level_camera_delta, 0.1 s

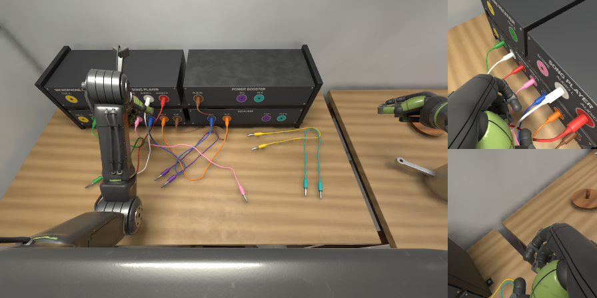R 428 378 372, -52 67 54, 81 18 55, 14, tips 17 27 106, 17 68 108, 6 44 74, -10 40 66, -22 39 59. L -251 450 411, 37 85 36, 92 -31 -23, 14, tips 17 -26 106, 17 -68 107, 6 -43 74, -10 -41 64, -22 -40 57. Base. Head 0 58. Camera 640, 0 85 52, 100 0 0

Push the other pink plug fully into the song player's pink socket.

R501500500500500500501t500500500i500500500m500500500r500500500l500500499 L529498462503533504501t500500500i500500500m500500500r500501501l500500501 B500500500
